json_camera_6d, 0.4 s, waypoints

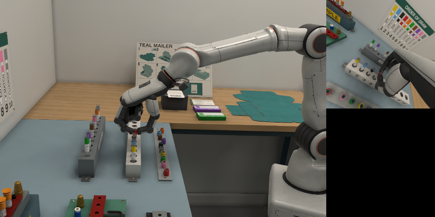R -92 83 1042, -13 93 33, -99 -10 -11, 0, tips 24 51 154, 26 80 156, 9 64 89, -15 61 79, -31 60 72. Camera 514, 6 -94 -33
{"arm": {"position": [-0.092, 0.083, 1.042], "rotation": [0.073, 0.344, -0.936, -0.988, -0.101, -0.114], "gripper": 0.000, "thumb": [0.024, 0.051, 0.154], "index": [0.026, 0.080, 0.156], "middle": [0.009, 0.064, 0.089], "ring": [-0.015, 0.061, 0.079], "little": [-0.031, 0.060, 0.072]}}

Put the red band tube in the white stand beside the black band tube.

{"arm": {"position": [-0.093, 0.091, 1.044], "rotation": [0.068, 0.342, -0.937, -0.990, -0.093, -0.105], "gripper": 0.001, "thumb": [0.025, 0.050, 0.154], "index": [0.026, 0.081, 0.156], "middle": [0.009, 0.064, 0.089], "ring": [-0.015, 0.062, 0.079], "little": [-0.031, 0.060, 0.072]}}
